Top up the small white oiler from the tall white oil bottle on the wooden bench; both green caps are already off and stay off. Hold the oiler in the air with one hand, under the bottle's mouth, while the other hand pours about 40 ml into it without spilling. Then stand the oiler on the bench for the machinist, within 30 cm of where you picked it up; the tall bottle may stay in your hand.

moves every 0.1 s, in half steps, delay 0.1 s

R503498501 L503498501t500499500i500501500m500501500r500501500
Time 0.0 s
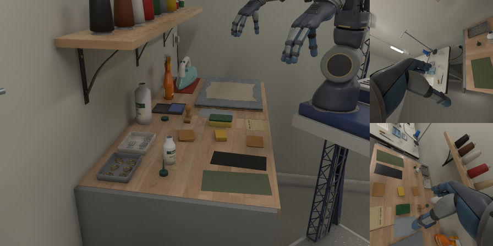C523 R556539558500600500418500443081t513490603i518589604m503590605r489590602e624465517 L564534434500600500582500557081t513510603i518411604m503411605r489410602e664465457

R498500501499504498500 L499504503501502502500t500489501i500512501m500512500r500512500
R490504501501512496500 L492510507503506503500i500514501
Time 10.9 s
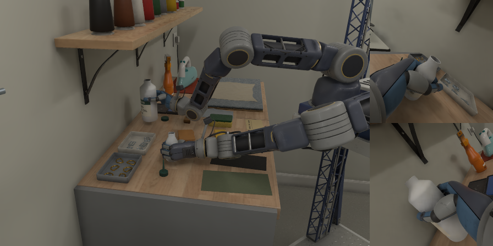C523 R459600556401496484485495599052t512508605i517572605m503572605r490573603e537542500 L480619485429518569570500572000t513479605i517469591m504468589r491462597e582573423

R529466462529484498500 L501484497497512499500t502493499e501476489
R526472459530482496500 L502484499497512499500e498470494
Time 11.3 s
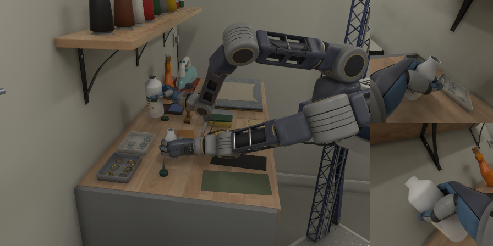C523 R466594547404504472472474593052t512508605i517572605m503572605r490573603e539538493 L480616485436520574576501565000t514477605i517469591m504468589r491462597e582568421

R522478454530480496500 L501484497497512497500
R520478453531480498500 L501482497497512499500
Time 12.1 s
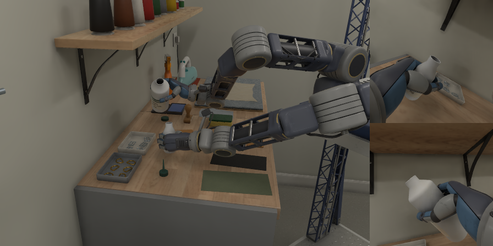C523 R474588525416528454447440560052t512508605i517572605m503572605r490573603e544538477 L480610484452524584587500550000t514477605i517469591m504468589r491462597e583561417

R514486449530482496500 L501482497497512497500
R514488449530482496500 L503480497497510499500
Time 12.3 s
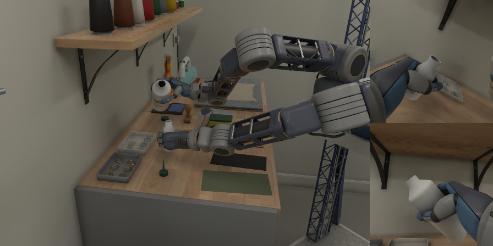C523 R475587519420535452442435549052t512508605i517572605m503572605r490573603e546538473 L480608484456526586589500546000t514477605i517469591m504468589r491462597e583560416

R514490449531482498500e521510461 L506476494500508500500
R513492447531482498500e524512454 L511472490500504500500
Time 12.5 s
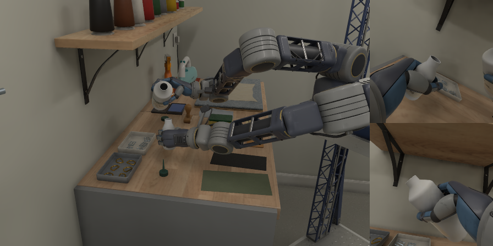C523 R477586513424542451438431537052t512508605i517572605m503572605r490573603e548538469 L481606484459527587591500542000t514477605i517469591m504468589r491462597e584559415

R512492447530482496500e524512458 L513472489
R510492456526484495500i501480498r499495499 L515478495
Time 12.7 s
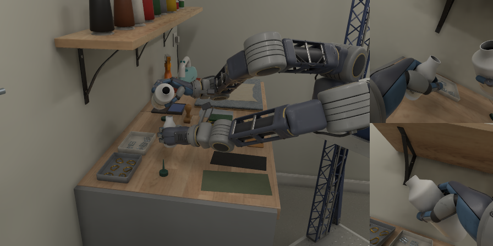C523 R478585507428549451435428524052t512508605i517572605m503572605r490573603e551540464 L482603482460527588591500541000t514477605i517469591m504468589r491462597e585558412

R511496464522488497500 L513490502
R509496471516490499500 L506496506
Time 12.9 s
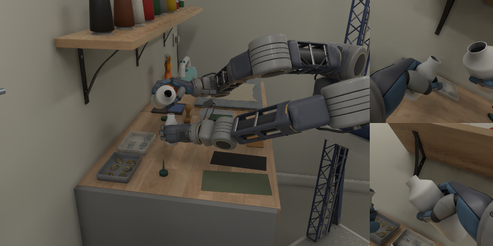C523 R479585503431555452433427513052t512508605i517572605m503572605r489573602e553540460 L483602482460527588591500541000t514477605i517469591m504468589r491462597e586555411

R506498481512492498500 L501498510
R504498492 L501498508
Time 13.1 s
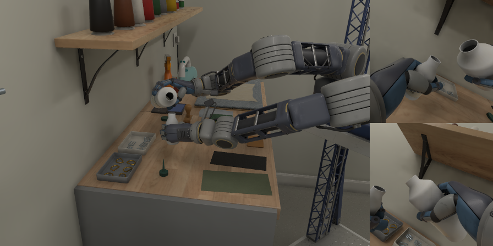C523 R480585500434558453432427506052t512508605i518572605m503572605r489573602e555541457 L484602483460527588591500541000t514477605i517469591m504468589r491462597e586554411

hold
R502496499501500502500
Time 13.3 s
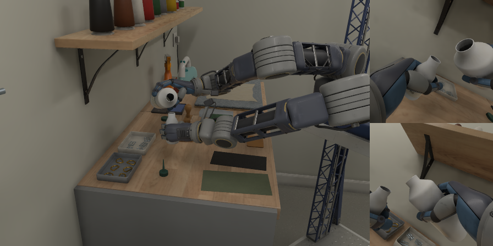C523 R480585499434559453431427505052t512508605i518572605m503572605r489573602e556541457 L483602483460527588591500541000t514477605i517469591m504468589r491462597e585554412

hold
hold
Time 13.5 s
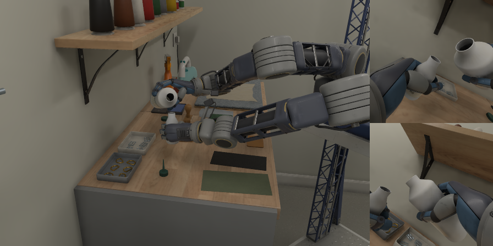C523 R480585499434559453432427504052t512508605i518572605m503572605r489573602e556541457 L483602483460527588591500541000t514477605i517469591m504468589r491462597e585554412

R503498501
hold
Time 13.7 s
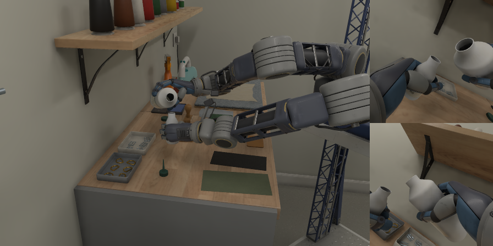C523 R480585499434559453432427504052t512508605i518572605m503572605r489573602e556541457 L483602483460527588591500541000t514477605i517469591m504468589r491462597e585554412

hold
R503498503
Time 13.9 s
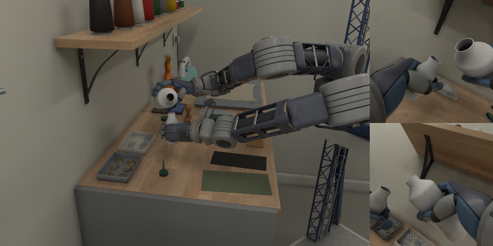C523 R480585499434559453432427505052t512508605i518572605m503572605r489573602e556541457 L483602483460527588591500541000t514477605i517469591m504468589r491462597e585554412

hold
hold
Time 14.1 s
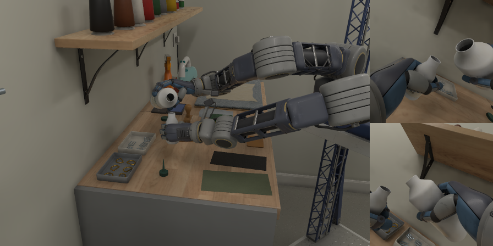C523 R480585499434559453432427505052t512508605i518572605m503572605r489573602e556541457 L483602483460527588591500541000t514477605i517469591m504468589r491462597e585554412

hold
R502496495507502502500
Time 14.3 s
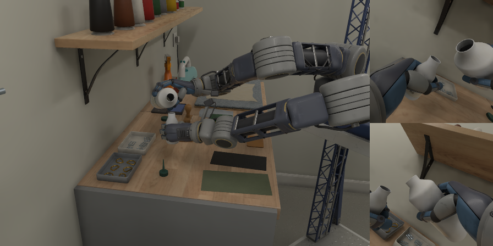C523 R480585499434559453432427505052t512508605i518572605m503572605r489573602e556541457 L483602483460527588591500541000t514477605i517469591m504468589r491462597e585554412

R503496490512502504500
R506496485518502504500
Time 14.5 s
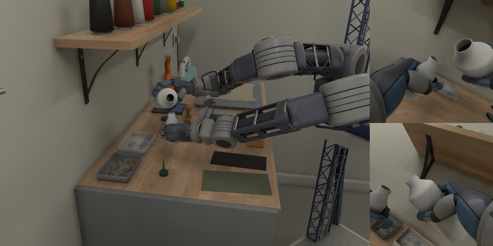C523 R480585498433559455433426503052t512508605i518572605m503572605r489573602e556541456 L483602483460527588591500541000t514477605i517469591m504468589r491462597e585554412

R506496481523504507500e528514465
R507496478526504508500t503537490i499477497m501487498r501495500e530520464
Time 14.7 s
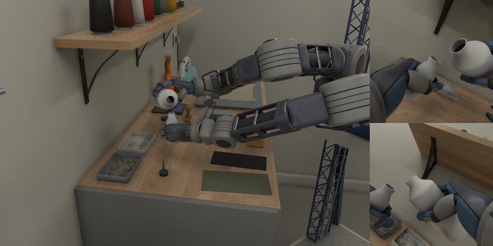C523 R480585497432562461434425498052t512508605i518572605m503572605r489573602e558542454 L483602483460527588591500541000t514477605i517469591m504468589r491462597e585554412

R507496483525502506500e526518470
R505496490521500505500
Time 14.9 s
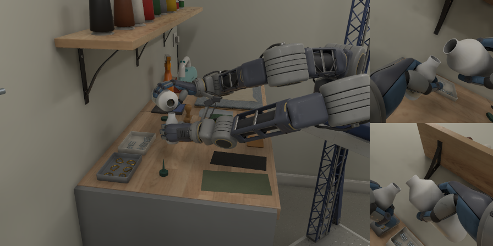C523 R481585495429563468436424491051t513508605i518572605m503572605r489573602e561544449 L483602483460527588591500541000t514477605i517469591m504468589r491462597e585554412

R503496497515500506500
hold
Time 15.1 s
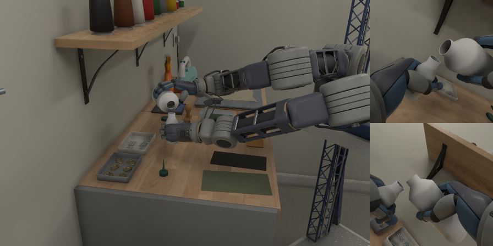C523 R481585494428564472438423485051t514508604i517572605m503572605r489572602e563545447 L483602483460527588591500541000t514477605i517469591m504468589r491462597e585554412

R503498501503500501500
hold
